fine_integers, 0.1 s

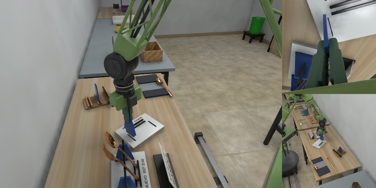R 653 211 97, -7 1 -100, -10 -99 0, 5. Base. Camera 247 581 582, 56 -62 -55, -74 -67 -1
65323,21081,9653,-31313,1581,1137,523,0,0,0

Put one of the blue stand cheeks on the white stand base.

64624,21117,9052,-31311,1595,1227,0,-1,-8,1
